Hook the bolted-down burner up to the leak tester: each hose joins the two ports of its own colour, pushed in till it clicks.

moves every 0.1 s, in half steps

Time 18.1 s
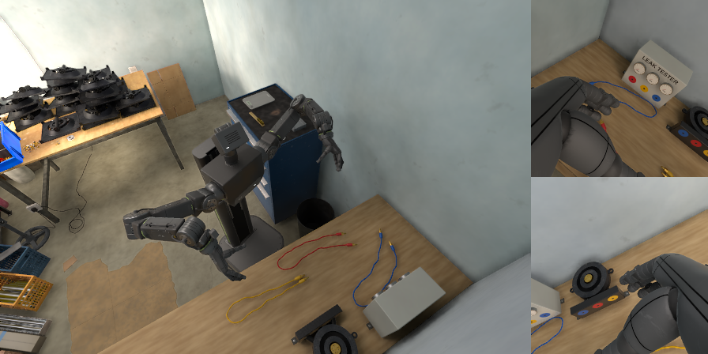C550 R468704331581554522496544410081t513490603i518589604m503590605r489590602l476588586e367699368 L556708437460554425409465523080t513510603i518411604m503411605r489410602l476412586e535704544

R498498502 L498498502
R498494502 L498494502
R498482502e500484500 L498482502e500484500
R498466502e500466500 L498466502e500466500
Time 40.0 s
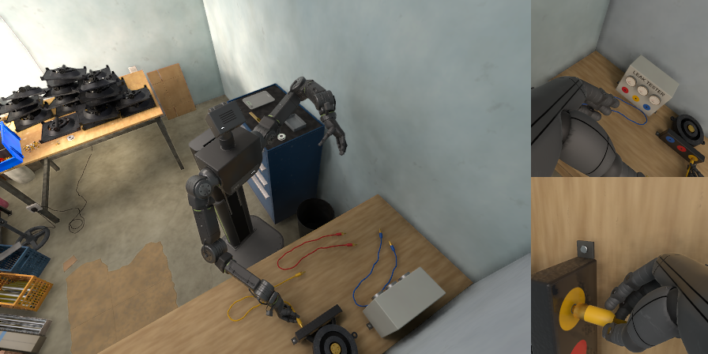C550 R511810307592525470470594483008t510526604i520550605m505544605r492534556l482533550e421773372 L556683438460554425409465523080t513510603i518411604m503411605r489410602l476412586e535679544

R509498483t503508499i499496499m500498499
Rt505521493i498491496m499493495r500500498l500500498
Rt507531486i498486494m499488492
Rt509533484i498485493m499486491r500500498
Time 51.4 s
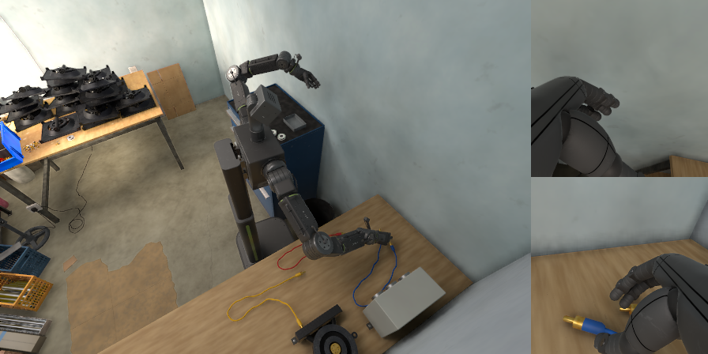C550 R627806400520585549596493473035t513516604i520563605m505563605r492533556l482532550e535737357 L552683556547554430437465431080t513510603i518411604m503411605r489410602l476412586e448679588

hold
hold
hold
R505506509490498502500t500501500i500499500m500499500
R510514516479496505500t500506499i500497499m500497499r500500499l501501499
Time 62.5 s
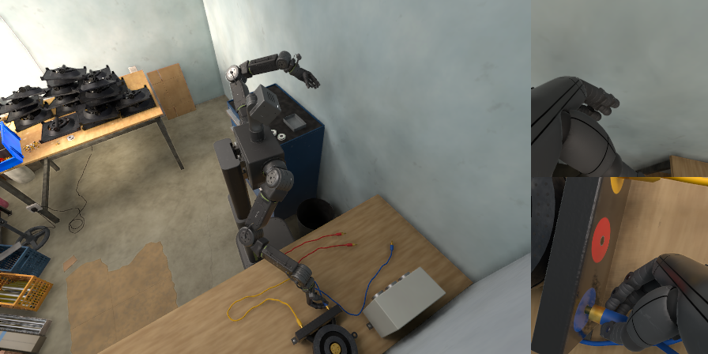C550 R543809321585547477447580471010t512527605i519549604m506549605r492536547l482535543e464770388 L552683556547554430437465431080t513510603i518411604m503411605r489410602l476412586e448679588

hold
hold
hold
R501498492t506528488i498489496m499487494
R504498488t507536480i497484493m498482491
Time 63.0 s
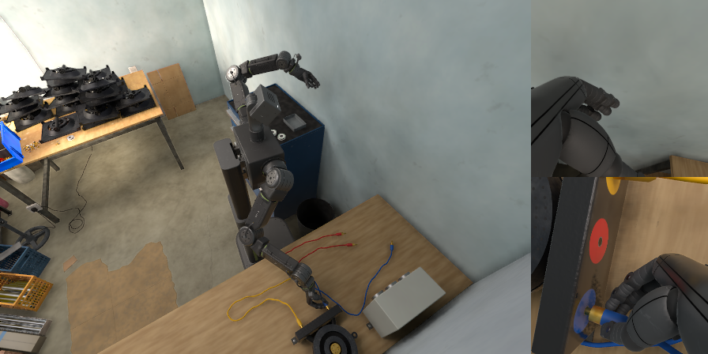C550 R543809321585547475447580471010t512527605i519548604m506549605r492536547l482535543e464770389 L552683556547554430437465431080t513510603i518411604m503411605r489410602l476412586e448679588

R506496485t508538478i497484492m498482490
R509496481t508539478i498483492m498481490
R511500479
R511502479
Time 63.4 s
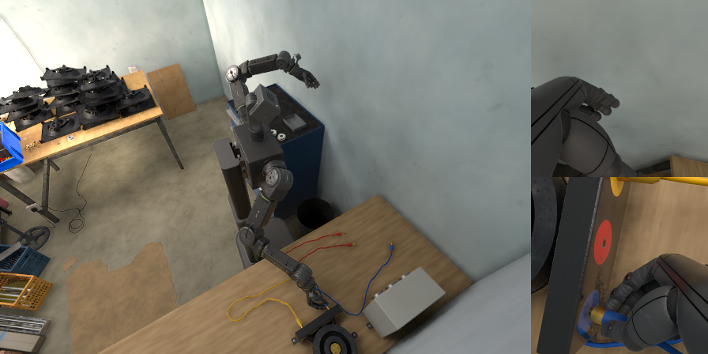C550 R544809320585547475447580472007t511527604i522545604m504549605r492536547l482535543e465770388 L551683557547553429437465431080t513510603i518411604m503411605r489410602l476412586e448679588

R513502480
Rt508538478i493490495m500480489
hold
hold
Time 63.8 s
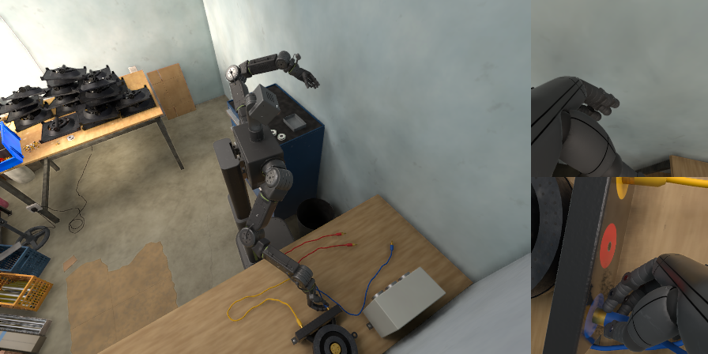C550 R544809318585547475447580472007t509528604i521545604m504549606r492536547l482535543e466770387 L551683556547553430437465431080t513510603i518411604m503411605r489410602l476412586e448679588

Rt509537479i496486493
hold
R507502495t508532484i498489495m500482491
R500500502t508529487i500490496m500484492
R497500504t507526489i500492497m500485493
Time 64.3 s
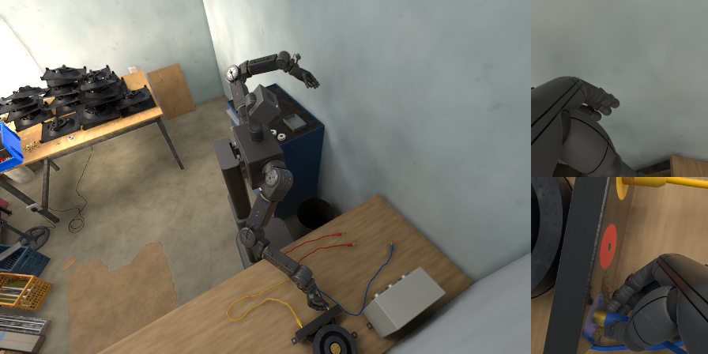C550 R544809318585547475447580472008t509528604i519546604m506550606r492536547l482535543e466770388 L551683556547553430437465431080t513510603i518411604m503411605r489410602l476412586e448679588

Rt505524490i499493497m499486493
Rt503523491i498495498
Rt503521492m500487494
Rt503521492
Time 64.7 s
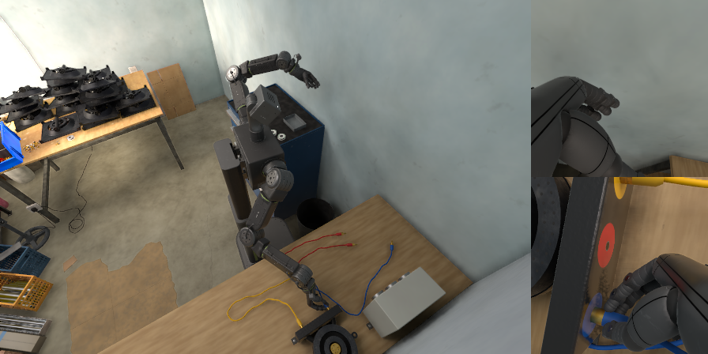C550 R544809319585547474447580471008t510528604i520546604m506550606r492536547l482535543e465770388 L552683556547554430437465431080t513510603i518411604m503411605r489410602l476412586e448679588

R500500500t503520492i499496498
Rt502515495i499497499m499490496
Rt501505499i500499500m500497499
R500500500500500502500t500499500i499500500m501500500
R498496500497496508500t500499500i500501500m500501500
R496490501491492517500t500499500i500502500m500502500
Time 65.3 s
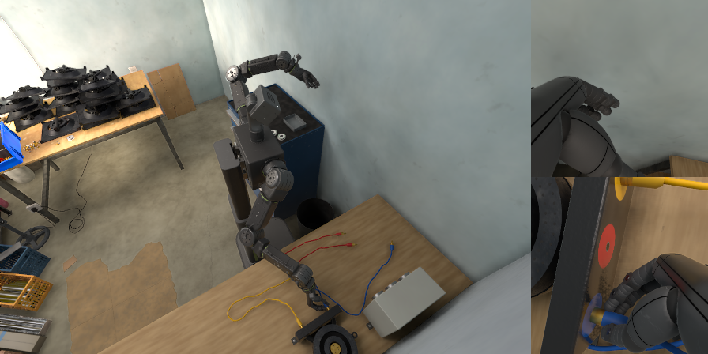C550 R544808319584548475446579470012t510525605i520548604m506552607r492536547l482535543e465770388 L552683556547554430437465431080t513510603i518411604m503411605r489410602l476412586e448679588

R491482505486486526500t500498500i500503500m500502500
R491472509481482532500t500495500i500506500m500506499r500499501l500499501e483474475
R490460513479478531500t501491500i500512501m500510499e478468472
R493450519480476527500t502491500i500512501m499510499r500498505l500498504e476464474
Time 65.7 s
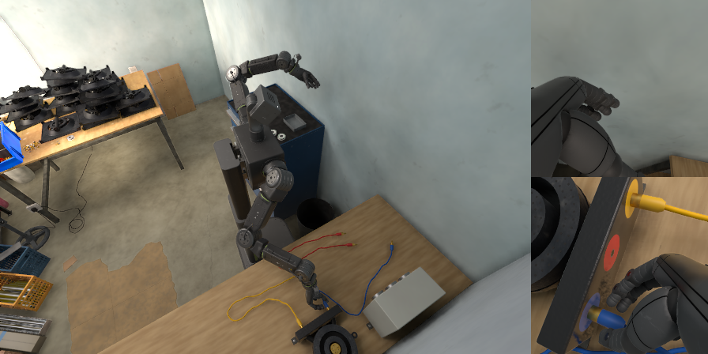C550 R542804320577559477437565457027t511519605i520557605m506560606r492535548l481534543e463767385 L552683556547554430437465431080t513510603i518411604m503411605r489410602l476412586e448679588

R510448530483470518500m499506500r500499503l500499503
R530452541487464508500m499502500r500499503l501499505
R546462545490458500500t501499500i500502500r500499504
R552470544490454499500l501499503
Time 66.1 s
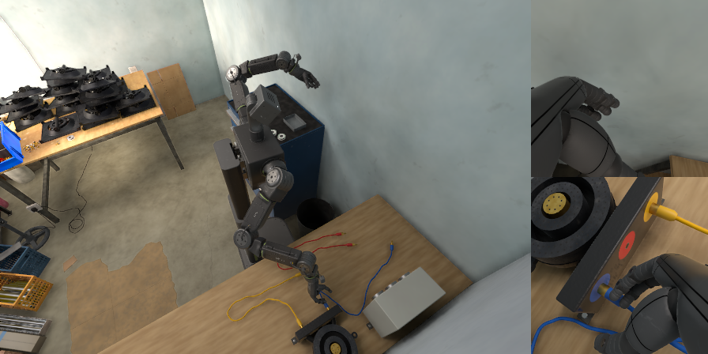C550 R547797327578562488445558440036t513515605i520563605m505564606r492534553l482533549e460762382 L552683556547554430437465431080t513510603i518411604m503411605r489410602l476412586e448679588

R554474543488452498500r500500503
R555478541488450498500l500500501e498476473
R557480541486450498500e502476470
R559484539486452498500r500500501e513492478
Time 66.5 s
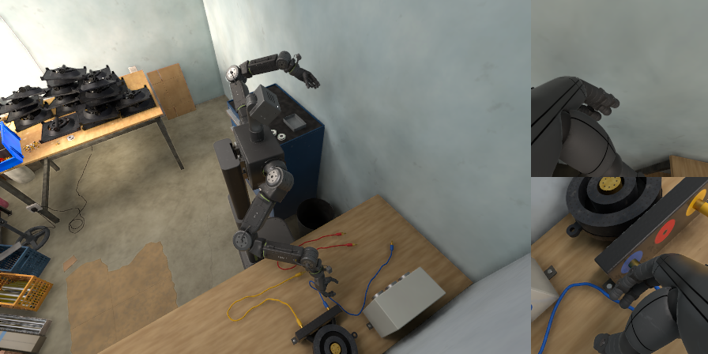C550 R556793334579561505464553423036t513515605i520563605m505564606r492534555l482533550e459759378 L552683556547554430437465431080t513510603i518411604m503411605r489410602l476412586e448679588

R561484539486452498500e522506487
R563486540486452500500e527508484
R567486540486452500500e528498474
R568490543486452498500e531490466
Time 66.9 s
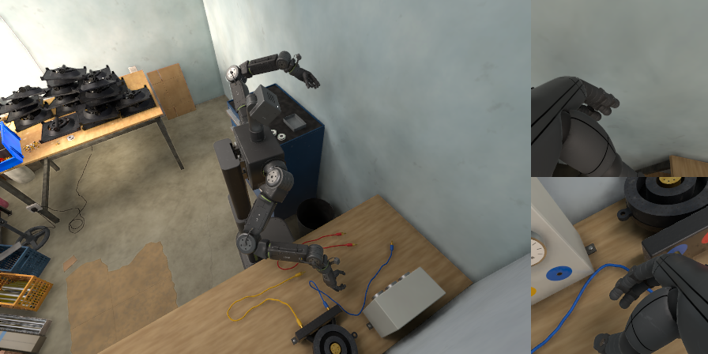C550 R566791342575563521487546412036t513515605i520563605m505564606r492534556l482533550e463760375 L552683556547554430437465431080t513510603i518411604m503411605r489410602l476412586e448679588

R568492543486452498500e534486463
R570492543484454498500e538484461
R573494541484454498500
R574496544484454498500
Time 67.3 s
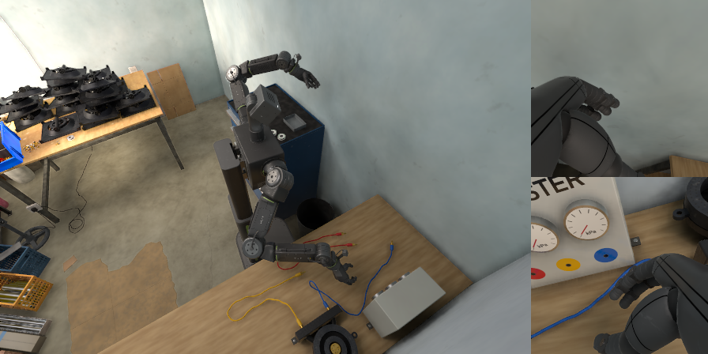C550 R578790349568564535511538408036t513515605i520563605m505564606r492534556l482533550e470757369 L552683556547554430437465431080t513510603i518411604m503411605r489410602l476412586e448679588

R576496544482454497500
R578498544482454495500
R580500544482454495500e565480457
R582502547482454495500e571478458
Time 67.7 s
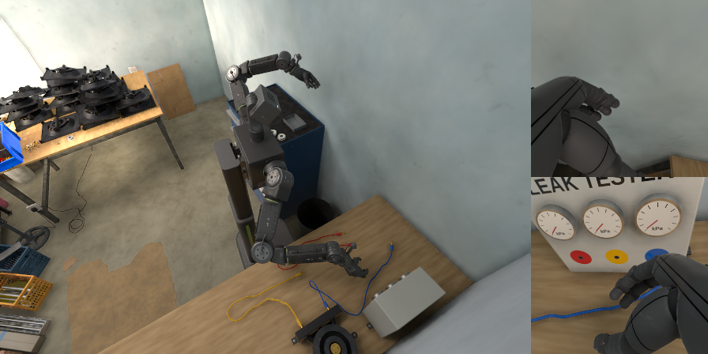C550 R591790357559567545536528411036t513515605i520563605m505564606r492534556l482533550e479755362 L552683556547554430437465431080t513510603i518411604m503411605r489410602l476412586e448679588

R584506547481454495500e579476461
R586508549479454495500e584476466
R588512550479456495500e591476471
R589514552479456495500e597474476
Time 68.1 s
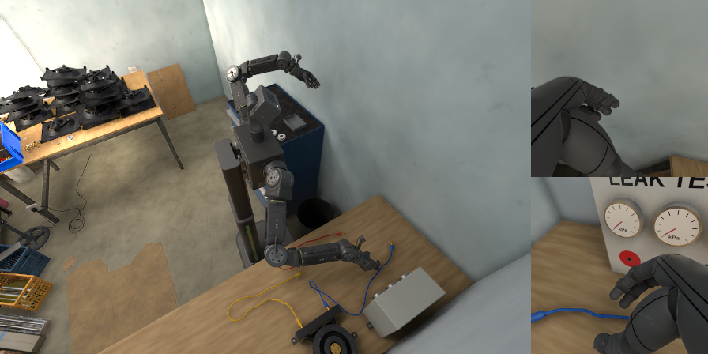C550 R605792365548571551559517421036t513515605i520563605m505564606r492534556l482533550e493751356 L552683556547554430437465431080t513510603i518411604m503411605r489410602l476412586e448679588

R591518552479456493500e604472481
R593522552477456492500e609470488
R593528552475458492500e614472497
R591532552473460494500
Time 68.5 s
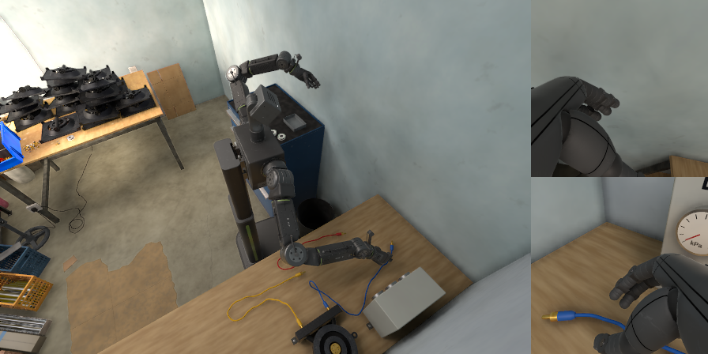C550 R618796373539576552575507434036t513515605i520563605m505564606r492534556l482533550e511747354 L552683556547554430437465431080t513510603i518411604m503411605r489410602l476412586e448679588

R586536547473462494500
R578540544473466494500
R565540538476470496500
R554536532480478497500
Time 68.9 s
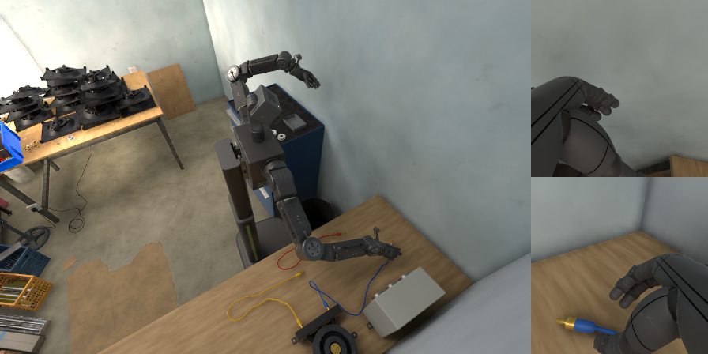C550 R633804381530583547588495452036t513515605i520563605m505564606r492534556l482533550e527746358 L552683556547554430437465431080t513510603i518411604m503411605r489410602l476412586e448679588

R535524523488486498500
hold
hold
hold
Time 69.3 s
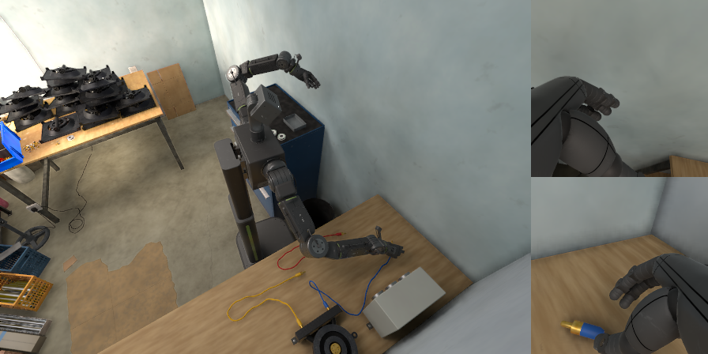C550 R636806383529585545590493456036t513515605i520563605m505564606r492534556l482533550e532748361 L552683556547554430437465431080t513510603i518411604m503411605r489410602l476412586e448679588

hold
hold
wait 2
R496498501
hold
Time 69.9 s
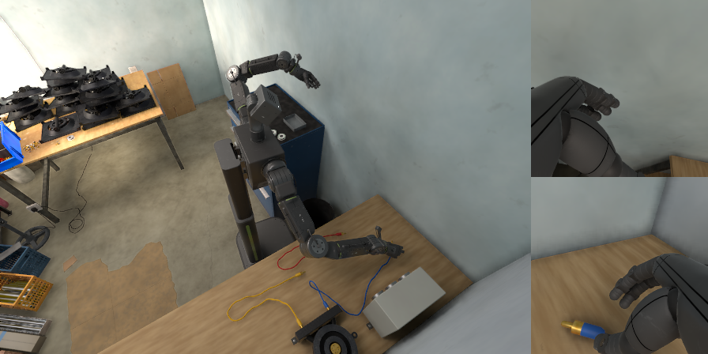C550 R636806383529584545590493456036t513515605i520563605m505564606r492534556l482533550e532748361 L552683556547554430437465431080t513510603i518411604m503411605r489410602l476412586e448679588

hold
hold
R505504507489496504500t500504500i500497500m500496500
R510514514480494509500t500504499i499498500m500498499
R517522521472492512500t500510498i499495499m500495498r500500498l500500499
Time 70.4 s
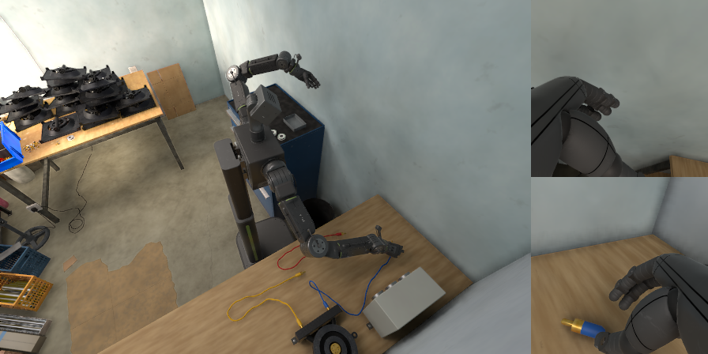C550 R637807384526587542590493458031t513517605i520561605m505561605r492534556l482533550e533749363 L552683556547554430437465431080t513510603i518411604m503411605r489410602l476412586e448679588

R519530523466490513500t500502500i500499500m500499500r499500500l501500500
R521536523463490515500t500506499i500497499m500496499r500500499l500500499
R519540521463490515500t500497501i500500501m500500501r500500501l500500501
R513540518470492512500
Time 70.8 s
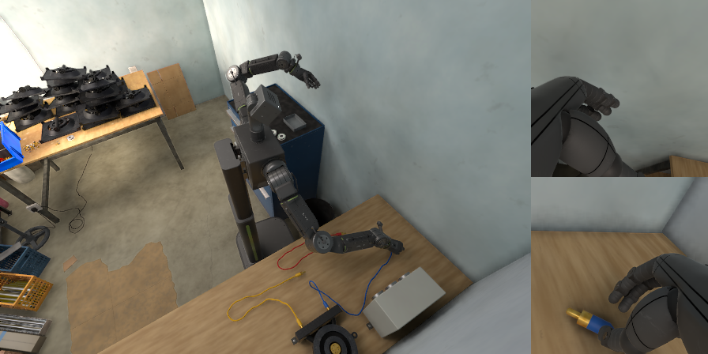C550 R640813387517595525593493464023t513523604i520559605m505558604r492534555l482533550e539753369 L552683556547554430437465431080t513510603i518411604m503411605r489410602l476412586e448679588

R508538511476494509500
R503532507
R499526504493498503500
R500516502
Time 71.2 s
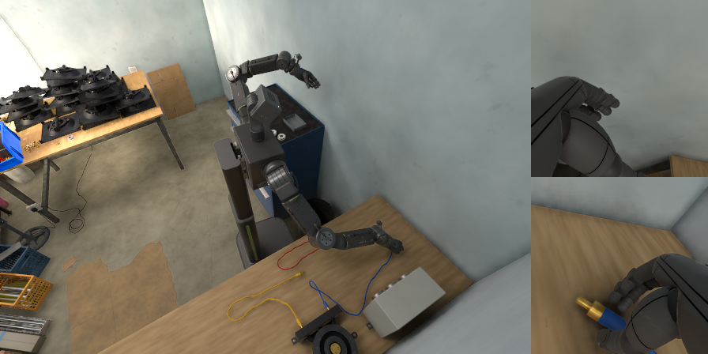C550 R641819388513598516594493468027t513519605i520559606m505559605r492534556l482533550e543756374 L552683556547554430437465431080t513510603i518411604m503411605r489410602l476412586e448679588

hold
hold
hold
hold
hold
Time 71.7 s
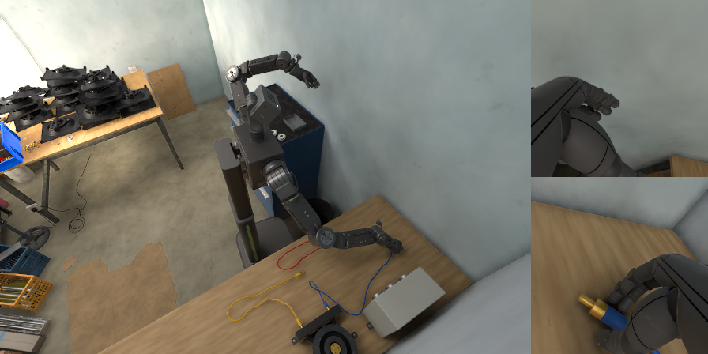C550 R641820389512598516595493468027t512519604i520559606m505559605r492534556l482533550e543756375 L552683556547554430437465431080t513510603i518411604m503411605r489410602l476412586e448679588

Re492522515
Re486538526
Re482548536
Re484548542
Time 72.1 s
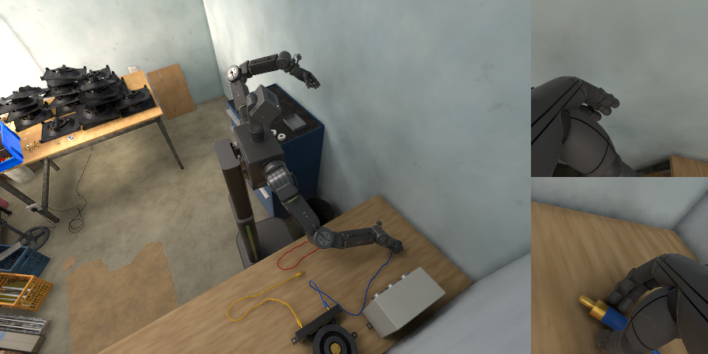C550 R641820389512598516595494468028t512519604i520559606m505559605r492534556l482533550e542760378 L552683556547554430437465431080t513510603i518411604m503411605r489410602l476412586e448679588

R496504497502500498500t501505500i500493500m500495500e484540538
R494502497507500497500
R494502497509500495500t501505500i500493499m500495500
Rt500505500i500493499m500495500
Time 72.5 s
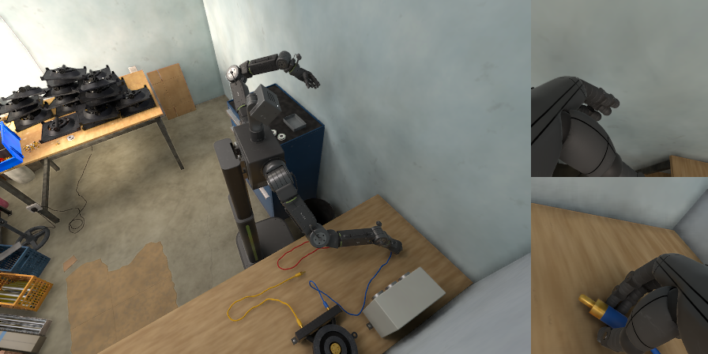C550 R641820389513597518595494468019t513522605i520553606m505554605r492534556l482533550e539765382 L552683556547554430437465431080t513510603i518411604m503411605r489410602l476412586e448679588

Rt500505500i500494500m500495500
Rt500505500i500495500m500495500
Rt500501500i500501500m500495500
Ri500501499m500495500
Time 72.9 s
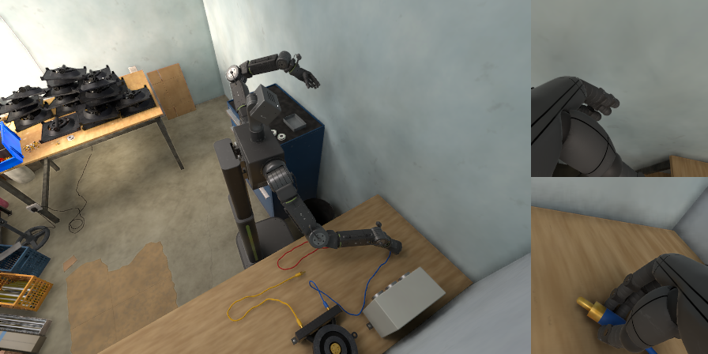C550 R641820389514597520595493468013t513523605i520549606m505549606r492534556l482533550e539765382 L552683556547554430437465431080t513510603i518411604m503411605r489410602l476412586e448679588

Rt500506499i500496499m500498499
R498502498t501515496i499491498m500495497r500500498l500500498
R496502497507500497500t502523492i498488496m500492495l501500498
R497504495518498489500t502526490i497488495m499490495r500500497
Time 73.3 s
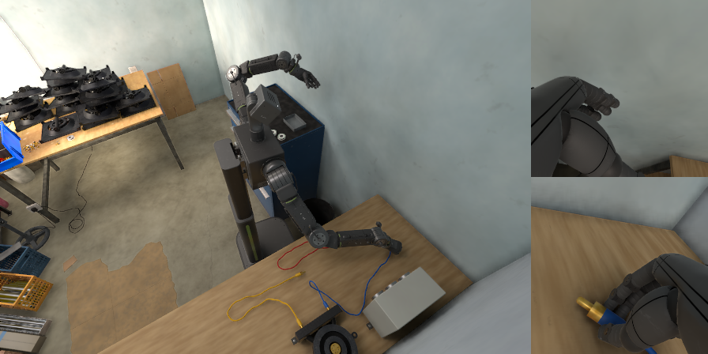C550 R641820389514597520595493468011t513525605i520548606m506548605r492534554l482533549e539765382 L552683556547554430437465431080t513510603i518411604m503411605r489410602l476412586e448679588

R497504493527498482500i497488495l501500498
R497504493529498482500r500500498
R497504493525498483500r500500498l500500498
R497504495522498485500
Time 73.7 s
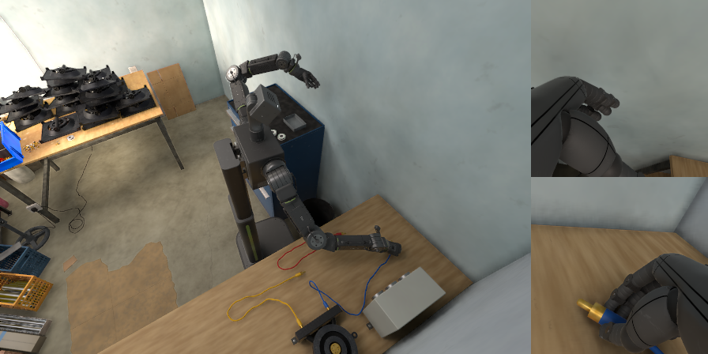C550 R641820388521592533594489468010t513525605i519548606m504548605r492533552l483533547e536765380 L552683556547554430437465431080t513510603i518411604m503411605r489410602l476412586e448679588

R497506495520498485500i498487495r500500498l500500498
R496506497518498487500
R496506497516498488500r500500498l500501498
R496506497516498490500
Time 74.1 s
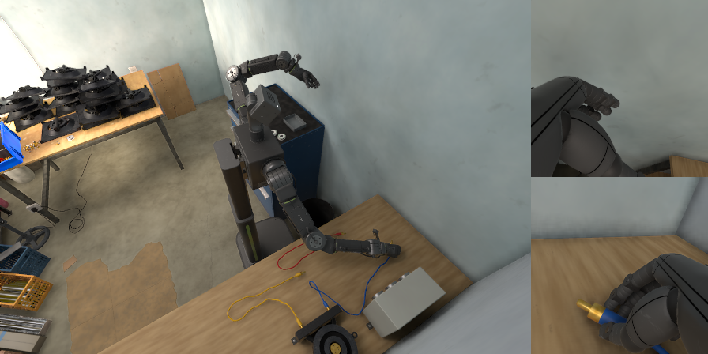C550 R641819388528585544594485469010t513526605i520548606m504548605r492533550l482533545e535765379 L552683556547554430437465431080t513510603i518411604m503411605r489410602l476412586e448679588

R498506498516498490500
R498508498515498492500r500501499l500501499
R498508500516496490500
R498508500516496488500
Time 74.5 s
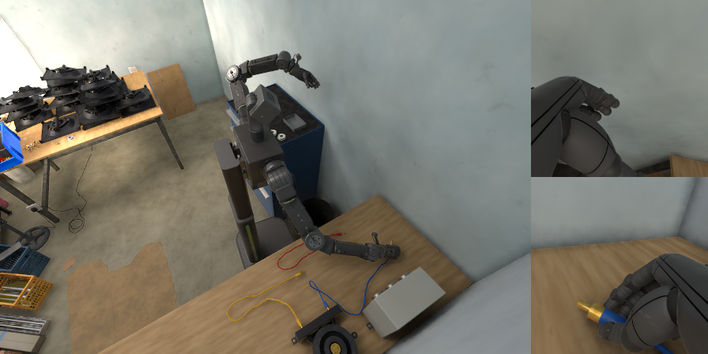C550 R641819388532580551593483469010t513525605i520548606m504547604r492534548l482535544e535766380 L552683556547554430437465431080t513510603i518411604m503411605r489410602l476412586e448679588

R498508502518496487500
R498508500520496487500i497486494m500492496r499501499l500501499
R498502500520498489500
R496488499517500492500
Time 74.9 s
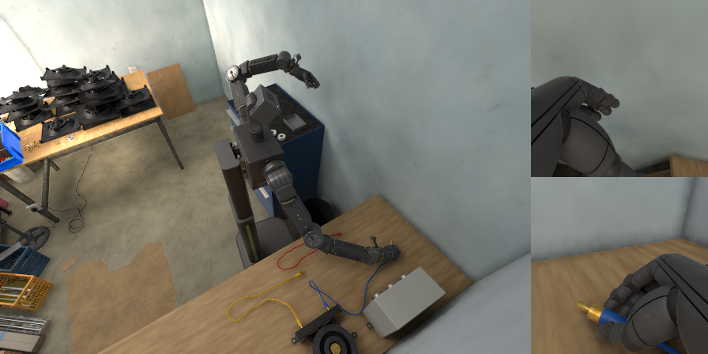C550 R640820388536572559593480469010t513526605i520548606m504547604r491535547l482535543e536769384 L552683556547554430437465431080t513510603i518411604m503411605r489410602l476412586e448679588

R491472495514508500500
R481454489512518512500
R470444485511526522500e448448399
R459444488512532528500
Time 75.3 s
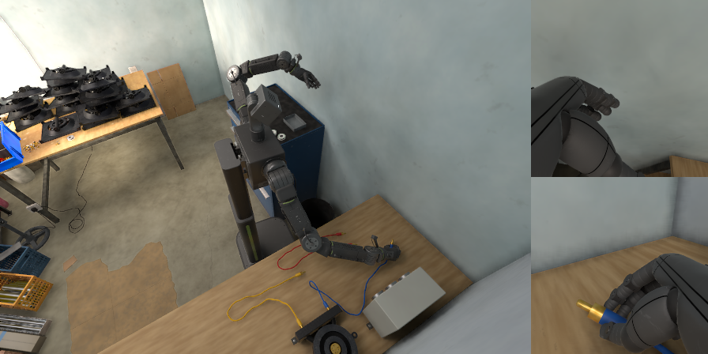C550 R639814386537570561591486460010t512526605i520548606m504548605r491535547l482536543e530766377 L552683556547554430437464431080t513510603i518411604m503411605r489410602l476412586e448679588

R451452489516534529500
R447458486518536529500
R445462478518538529500
R440464467516538529500
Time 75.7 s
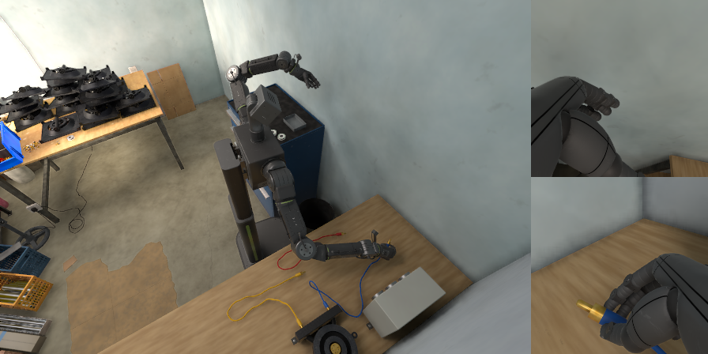C550 R631807384537571560582505443010t512526605i520548606m504548605r491535547l482536543e521761366 L552683556547554430437465431080t513510603i518411604m503411605r489410602l476412586e448679588

R433468460518540527500
R428472455520540527500
R424476452520540525500
R423480450523538524500
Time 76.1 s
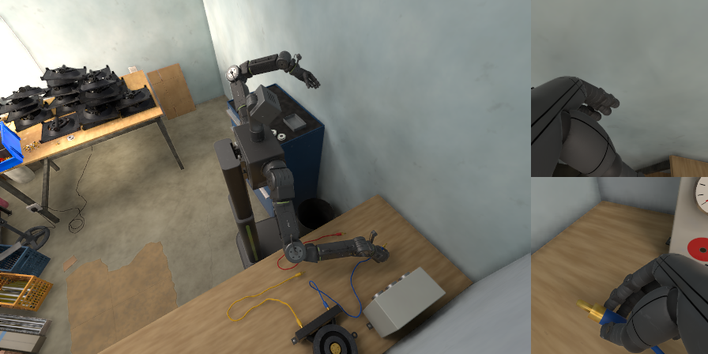C550 R620802377539571559566523428010t512526605i520548606m504548605r491535547l482536543e511761364 L552683556547554430437465431080t513510603i518411604m503411605r489410602l476412586e448679588

R423482448523538524500
R423486446523538522500e443494489
R422490444525540520500e441486487
R423492444526540518500e443484487
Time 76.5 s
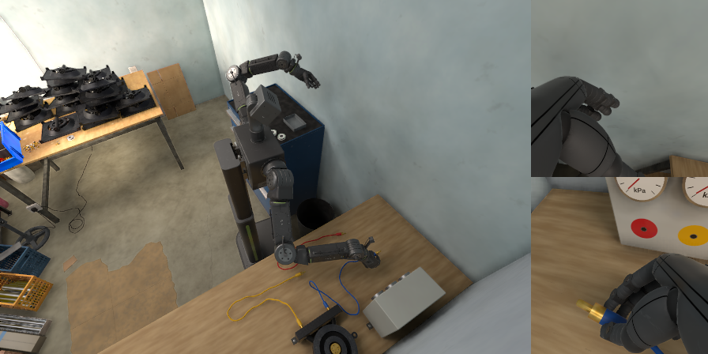C550 R608800369544568559546539420010t512526605i520548606m504548605r491535547l482536543e501760362 L552683556547554430437465431080t513510603i518411604m503411605r489410602l476412586e448679588

R424494442528540516500
R427496445528540516500
R431498445528540514500
R435500446526540512500t504523491i497485493m500491496r500501499
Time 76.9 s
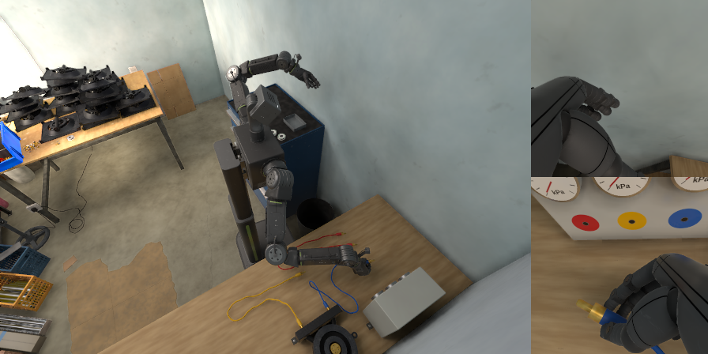C550 R596799360551564558523555420010t512526605i520548606m504549605r491535547l482536543e492759362 L552683556547554430437465431080t513510603i518411604m503411605r489410602l476412586e448679588

R441504449527542510500
R447506452527542508500
R452508454527542506500
R458508457528540504500
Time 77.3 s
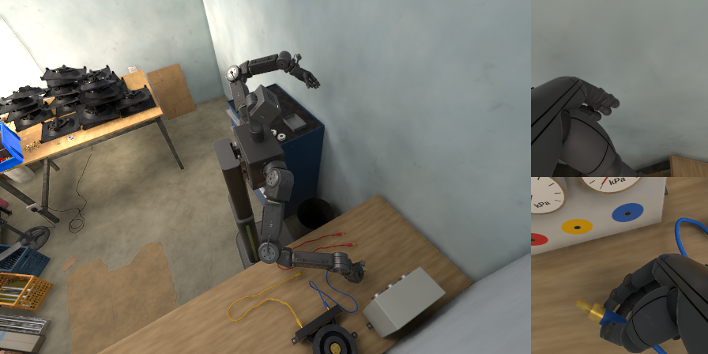C550 R588799352561558554502567426010t512526605i520547605m505549605r491536547l482536543e486761365 L552683556547554430437465431080t513510603i518411604m503411605r489410602l476412586e448679588

R464510460528540502500e480508513
R469512463526542502500
R476512468526542500500
R484512473525542498500
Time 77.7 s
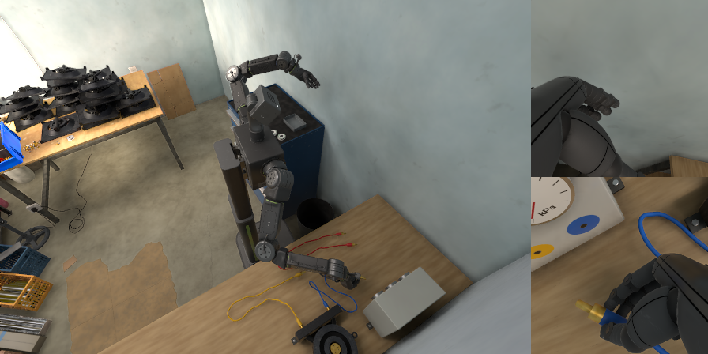C550 R583801345573550547485578439010t512526605i520547605m505549605r491536547l482536543e484763367 L552683556547554430437465431080t513510603i518411604m503411605r489410602l476412586e448679588

R491514476525542496500
R497516479523544495500
R503518480523544493500
R507520483523544493500
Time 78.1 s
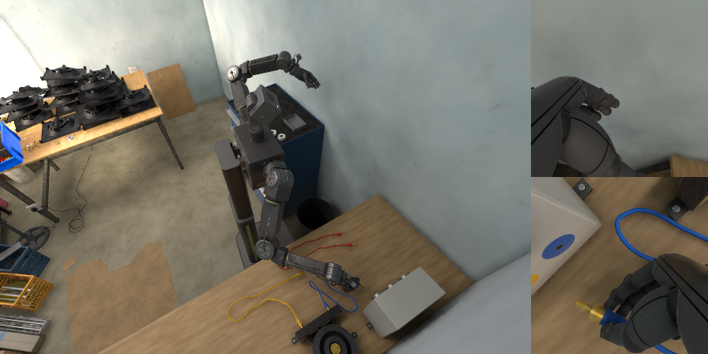C550 R582803341584543534474586455010t512526605i520547605m505549605r491536547l482536543e484767371 L552683556547554430437465431080t513510603i518411604m503411605r489410602l476412586e448679588

R513520484522544491500
R517520484522544489500t505523491
R519520483520542489500
R519520481518540489500
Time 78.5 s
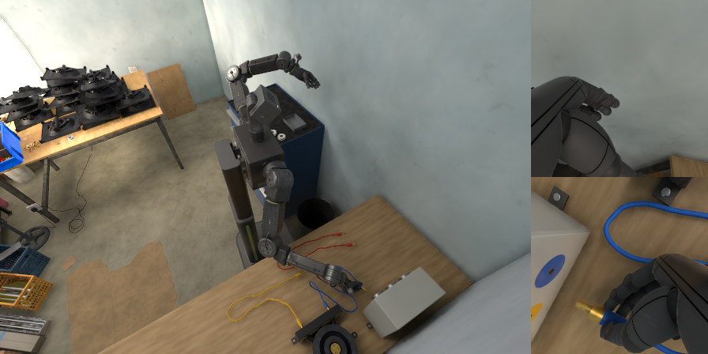C550 R585806338592535519471591471010t512526605i520547605m505549605r491536547l482536543e488772376 L552683556547554430437465431080t513510603i518411604m503411605r489410602l476412586e448679588

R519520481516536488500e531528533
R517516480512530490500
R512514486507520493500
R507508491
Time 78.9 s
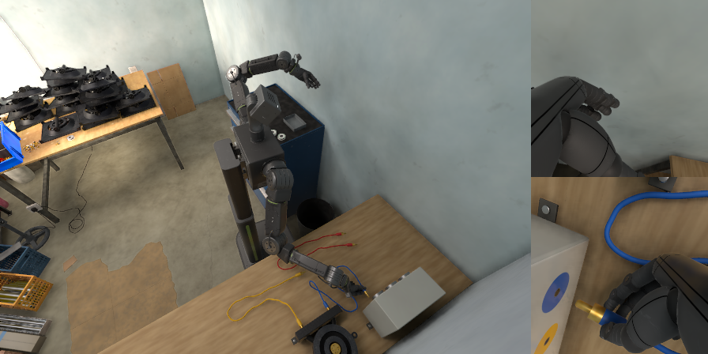C550 R588809334596528503472595486010t512525605i520547605m505549605r491536547l482536543e492776381 L552683556547554430437465431080t513510603i518411604m503411605r489410602l476412586e448679588

hold
R500500498500502500500
R498498500t506523491i496485493
R498498500
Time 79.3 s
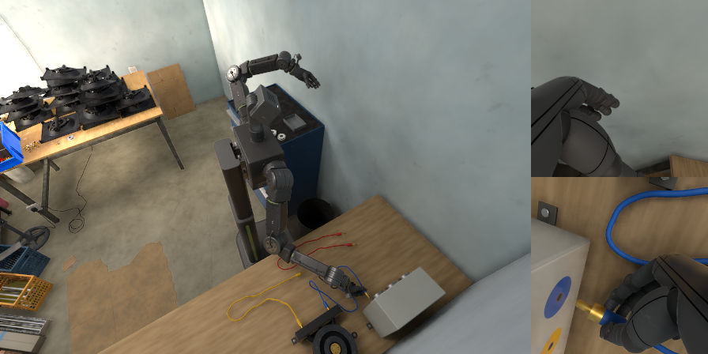C550 R589810333596528501473595487010t512525605i519548605m505548605r491536547l482536543e493776381 L552683556547554430437465431080t513510603i518411604m503411605r489410602l476412586e448679588

hold
Rt503524491m500494498
hold
Rt499524491m500496499
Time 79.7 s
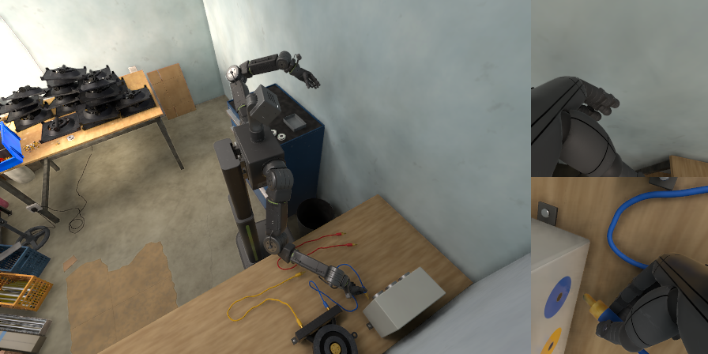C550 R589810333596528501472595487009t516525605i514548605m504546604r491536547l482536543e493776381 L552683556547554430437465431080t513510603i518411604m503411605r489410602l476412586e448679588

hold
R498498498496498497500
R499500494487490492500
R500500490478484487500t499524491m501495497
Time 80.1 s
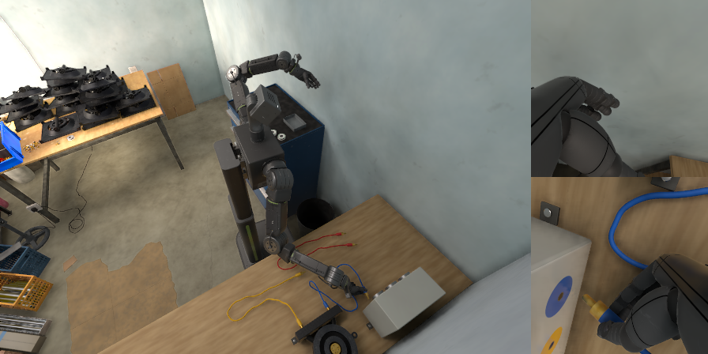C550 R589809333596527501473595485010t515525605i514548605m504546605r491536547l482536543e492776381 L552683556547554430437465431080t513510603i518411604m503411605r489410602l476412586e448679588

R500500488470480483500
R500500488468480483500
R498502488468480483500t499523491
R498500490474482486500
